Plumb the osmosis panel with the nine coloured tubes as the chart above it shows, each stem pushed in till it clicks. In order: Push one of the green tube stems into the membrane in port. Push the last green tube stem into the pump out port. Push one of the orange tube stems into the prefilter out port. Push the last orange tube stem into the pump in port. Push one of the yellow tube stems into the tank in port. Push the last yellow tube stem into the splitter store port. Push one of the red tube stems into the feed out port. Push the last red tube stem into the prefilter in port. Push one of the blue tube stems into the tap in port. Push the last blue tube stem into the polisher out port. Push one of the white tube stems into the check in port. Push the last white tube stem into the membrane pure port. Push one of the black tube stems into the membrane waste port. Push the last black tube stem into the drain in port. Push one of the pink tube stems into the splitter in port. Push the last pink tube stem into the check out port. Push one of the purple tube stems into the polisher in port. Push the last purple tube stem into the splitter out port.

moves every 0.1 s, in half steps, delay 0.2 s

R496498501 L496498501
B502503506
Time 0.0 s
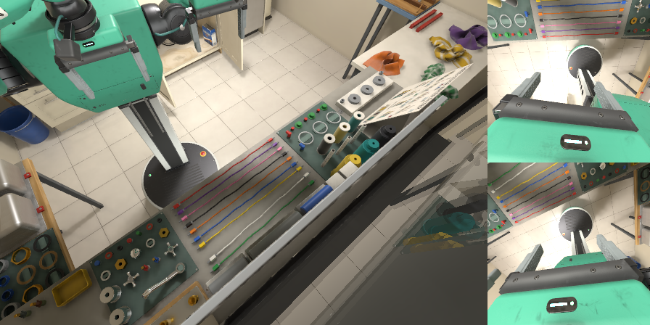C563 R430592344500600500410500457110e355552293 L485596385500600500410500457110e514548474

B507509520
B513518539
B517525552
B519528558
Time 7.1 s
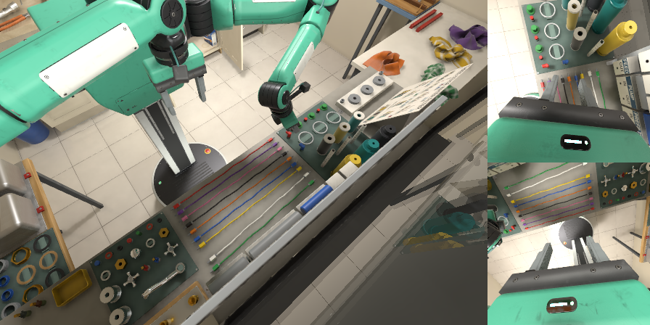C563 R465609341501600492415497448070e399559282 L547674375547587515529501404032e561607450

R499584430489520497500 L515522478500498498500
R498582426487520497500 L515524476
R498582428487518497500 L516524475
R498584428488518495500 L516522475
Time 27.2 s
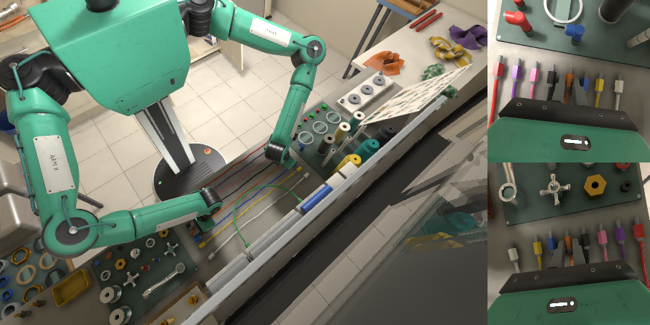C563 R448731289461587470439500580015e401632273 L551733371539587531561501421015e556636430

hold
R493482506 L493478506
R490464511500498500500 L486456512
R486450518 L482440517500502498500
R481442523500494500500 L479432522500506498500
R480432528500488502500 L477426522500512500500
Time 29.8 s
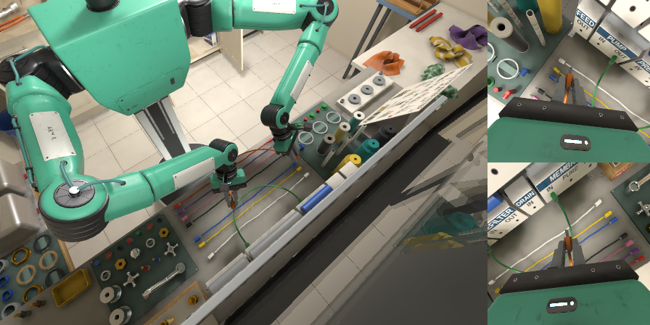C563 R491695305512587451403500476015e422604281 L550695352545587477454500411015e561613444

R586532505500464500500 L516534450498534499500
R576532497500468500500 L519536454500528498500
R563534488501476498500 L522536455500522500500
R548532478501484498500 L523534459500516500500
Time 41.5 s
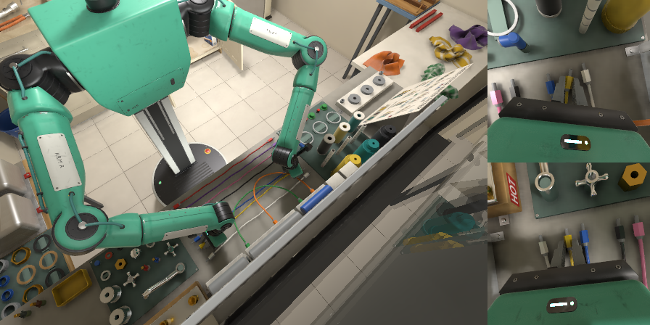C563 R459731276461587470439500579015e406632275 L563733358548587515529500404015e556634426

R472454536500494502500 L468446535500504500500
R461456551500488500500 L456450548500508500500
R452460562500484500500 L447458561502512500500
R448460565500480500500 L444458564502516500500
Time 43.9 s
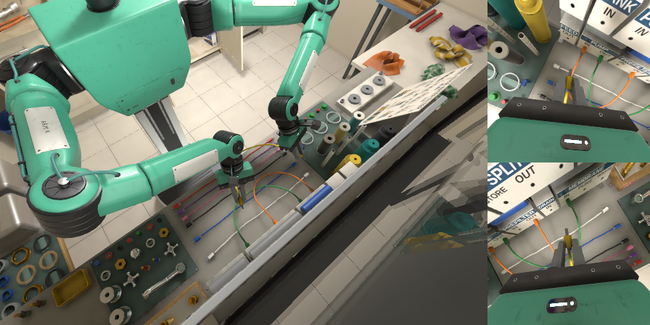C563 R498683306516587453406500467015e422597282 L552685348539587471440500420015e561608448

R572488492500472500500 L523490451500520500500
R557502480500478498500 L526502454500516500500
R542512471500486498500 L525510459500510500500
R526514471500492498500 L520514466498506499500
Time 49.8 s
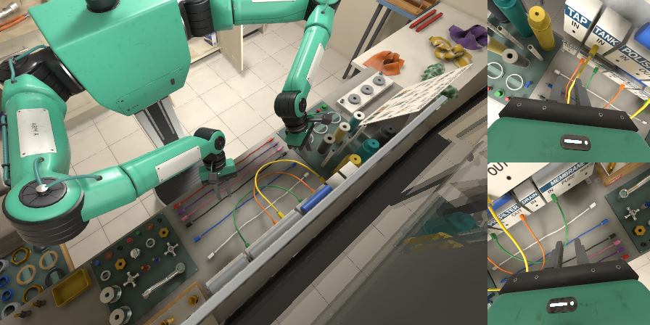C563 R479684310513586452403500474024e416596277 L556675348543587477453500412024e561604446

R429526505500536502500 L469536557500464500500
R434524506500538502500 L469540564502462500500
R437524505500538500500 L467540566502462500500
R437524505500538500500 L465542565500462500500
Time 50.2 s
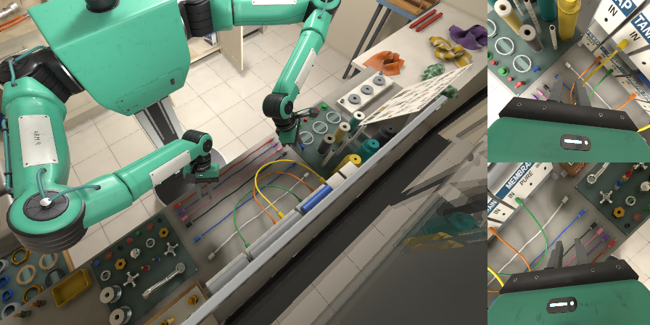C563 R463691311500586450400500500024e412602275 L550682359548587488477500403024e561606446

R437524505500538500500 L465542565500462500500
R437524505500538500500 L465542565500462500500
R437524505500538500500 L465540565500462500500
R438524507500538500500 L465542565500462500500e498522500
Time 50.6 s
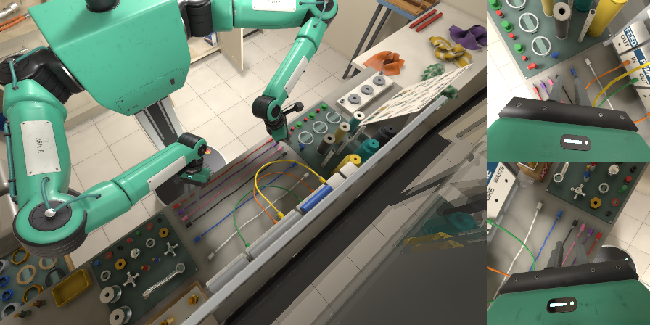C563 R450697312486586452404501528024e409609273 L544691373550587502505500400024e561612447

R436524508500538500500 L465542565502462500500e498524500
R438524507500538500500 L464540563502462500500
R440526507502538500500 L464542563500464500500
R448536507502536500500 L468550553500464498500
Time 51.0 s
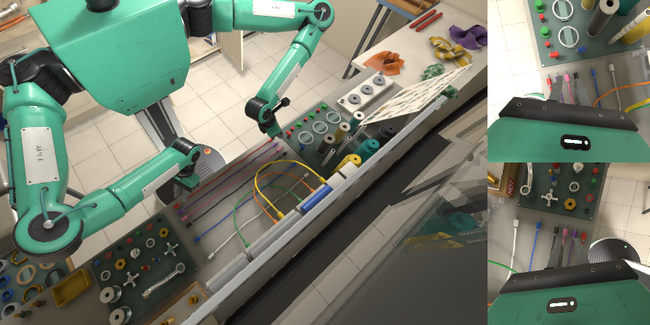C563 R437702314474587457416501554024e403616271 L537701386547587517533500405024e560618448

R458548504500532500500 L474560544500466500500
R474566502500526502500 L484572525500472500500
R486574501500520500500 L493578512500480500500
R494566501500512500500e505536511 L497566503500488500500
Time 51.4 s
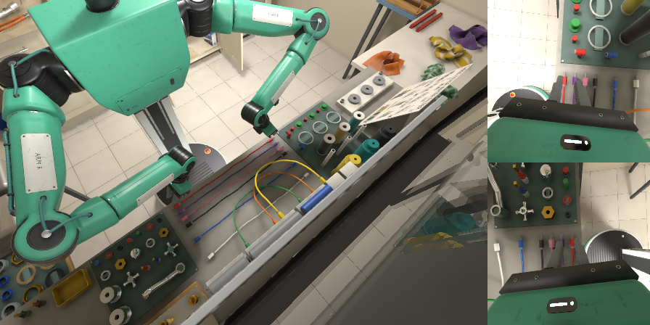C563 R428711315464587466432500573024e396624269 L531713397542587528556500417024e559625450

R498548500e506524509 L496548501
R500524500 L496524501
hold
hold
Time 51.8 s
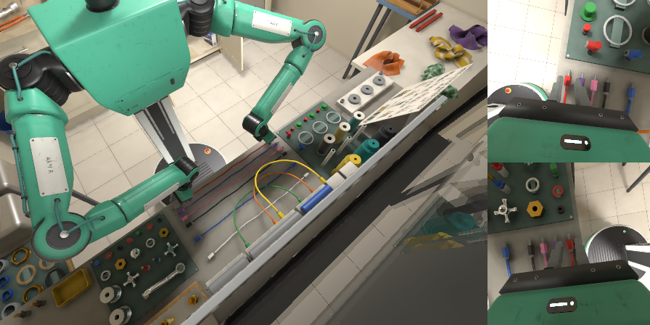C563 R427724315461586469438500578024e396632271 L531726398540586531562500421024e558633446

hold
R499514502500502498500 L500514498
R500530502500504498500 L501528496
R500534502 L500532498
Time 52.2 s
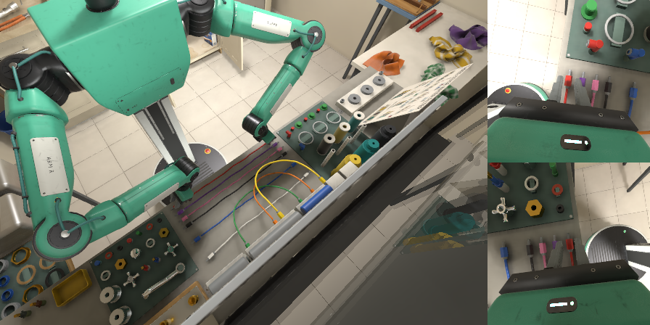C563 R427724315461587469438500578024e396633271 L530726398540587531562500421024e557633446

R498526500 L498524500
R497514503 L498512500
hold
hold
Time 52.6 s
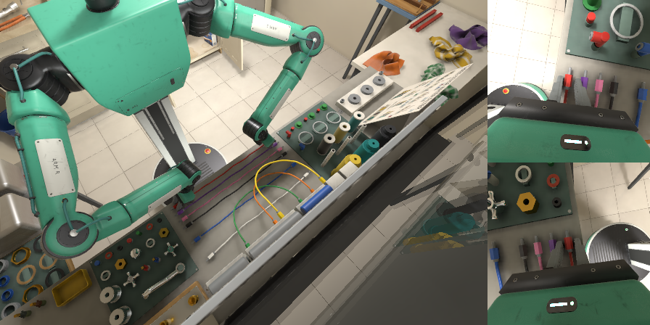C563 R427731315461587469439500579024e396637273 L531733398540586531562500421024e557636444

L496498501
R498500499500500500476 L498498500500502500476
hold
R498498500 L498498500
hold
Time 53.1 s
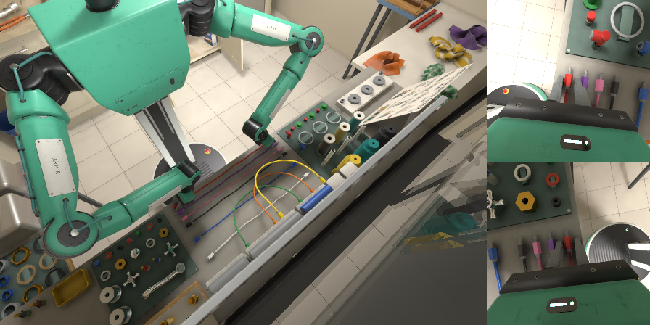C563 R427731315461587469439501579024e396637273 L531733397540586531561500421024e556636444

hold
hold
R498480500 L496476501
R499460502 L496452499
R500442500500498500500 L496432499e510464508
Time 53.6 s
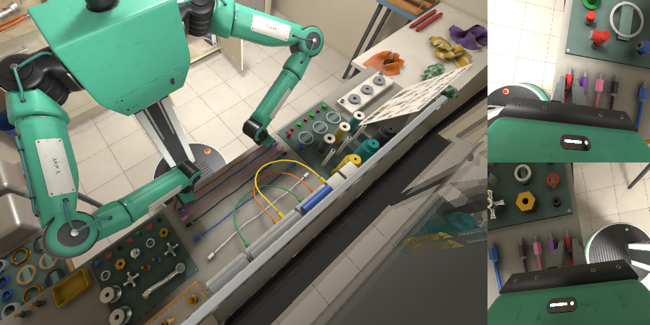C563 R427731315461587469439500579015e396637273 L531733397540586531561500421015e557636444

R502430500500496502500 L498422499500502500500
R509422496500490502500 L499416490500512500500
R517422494500480502500 L499418482502520500500
R527424491500472502500 L501422471501528498500
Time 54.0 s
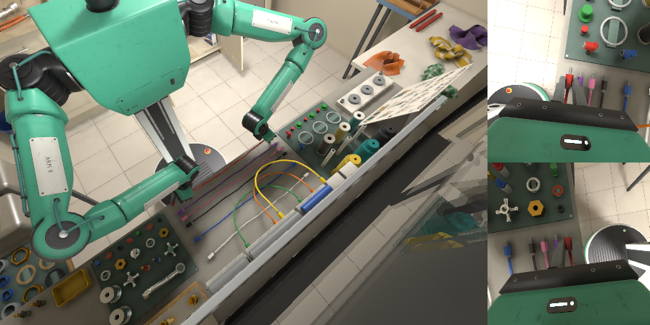C563 R428720315461587469438500578015e396631271 L530720397540587530560500420015e558630447

R533432492499466504500 L504430466500534498500
R540446496499462504500 L506444467500536500500
R549460504501462504500 L509460471500538500500
R559476512501462504500 L513478476500538500500
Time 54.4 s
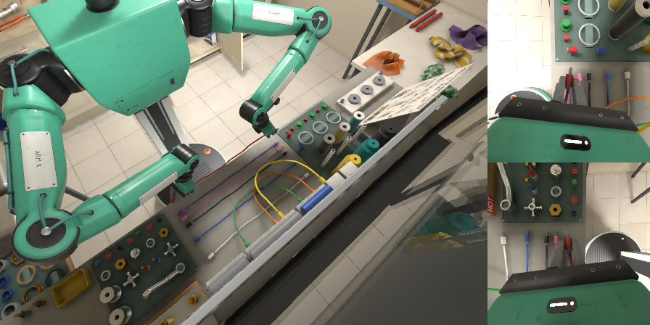C563 R433704314466586462424499565015e399620270 L531704391545587521543499410015e560622448

R565490519500462502500 L515492480500538500500
R568500524500462502500 L518500483500536498500e501480514
R568500526500460502500 L518500483500538498500e501480518
R568500526500460502500 L516500482500538500500e498490523
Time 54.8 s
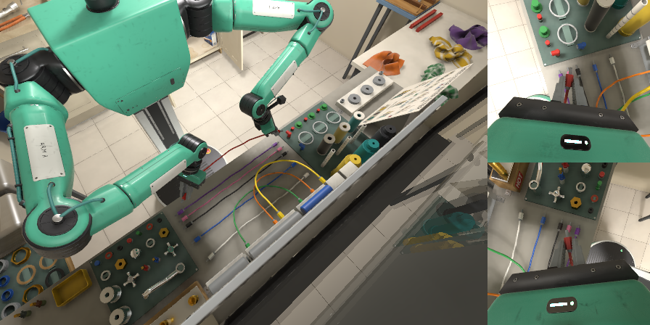C563 R446699315476585454409496541015e409614274 L534698386549587508517500401015e560618450

R568500526500462502500 L514498482500538500500e497492528
R569500528501462504500 L516498483500536500500e497488528
R569500528501462504500 L516500482500536500500
R570502526500462502500 L517502479500538500500
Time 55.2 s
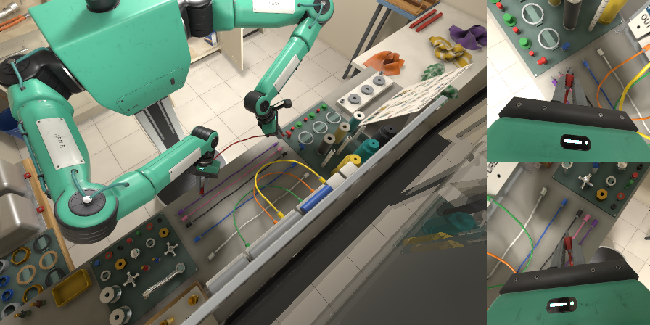C563 R461699321487585449401493513015e421613281 L538699382550586494489500401015e560615455

R576502524500462502500 L519502479500538500500
R584504522500462502500 L522504474498538500500
R592506520500462502500 L527504468498538500500
R597508517500460502500 L534506465500538498500
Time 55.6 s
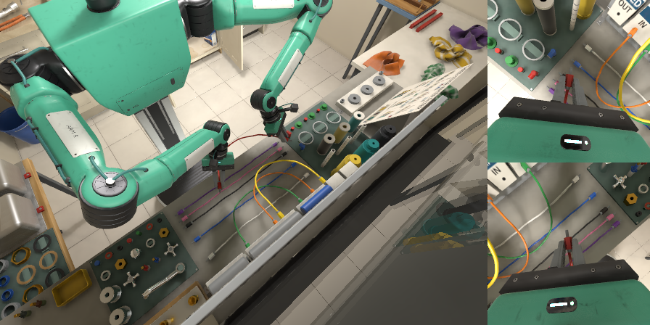C563 R477700326499585447402490485015e431611288 L543700377547586481462500407015e559613461

R600508514500460502500 L535508460500538498500
R599510508500464502500 L535510458500534500500e502490493
R597510500500468502500 L538512453500530500500e505490480
R592514481502476501500 L546516443500524500500e508494459
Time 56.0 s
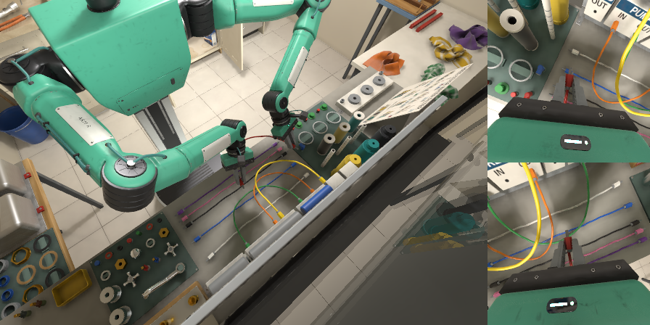C563 R498702330512585449410488458015e439611296 L550702370540586469438500422015e558611464

R587518460502484500500 L552522435500516500500e511498444
R582520442500492498500 L556526428500508500500e511504427
R577520435500496498500 L556526426500504500500e509504421
R565520438500496500500 L551524432498504500500
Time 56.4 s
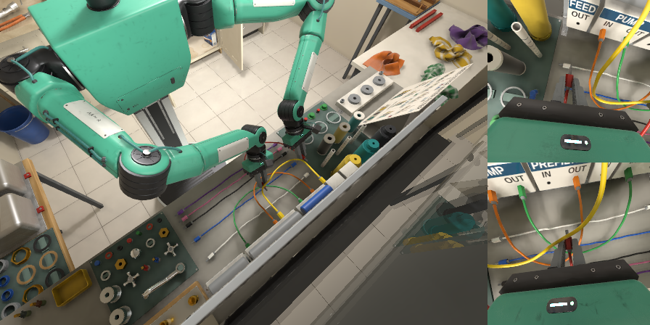C563 R519705326519586453420486442015e444614303 L560706358533586462425500434015e560610457

R552518446500496500500e507542521 L545520441
R535516458e497546513 L531516459500502498500
R519512470e499538511 L520510472
R506506484500500498500 L507506488
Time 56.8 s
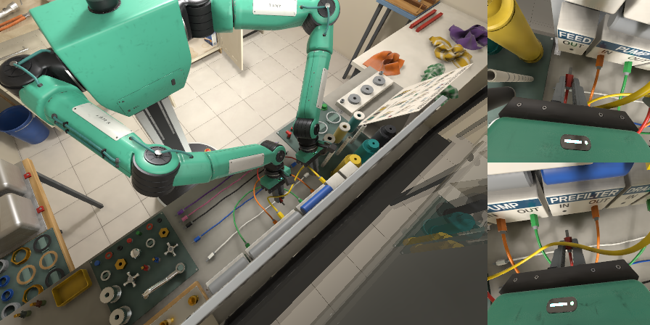C563 R534710313520586453422486439015e446621307 L572712344532586461423499437015e561611442

L501498496
hold
hold
R499496490 L504494499500502502500
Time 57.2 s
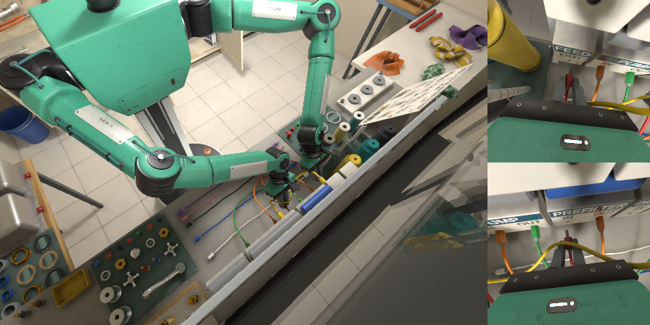C563 R537712309521586453422486439015e446625308 L575714340532586460422500437015e561612438

R501496481 L512492497500504502500
R501498481500498500500 L511494495
R503498487 L506498492502500500500
R505498488 L505498488
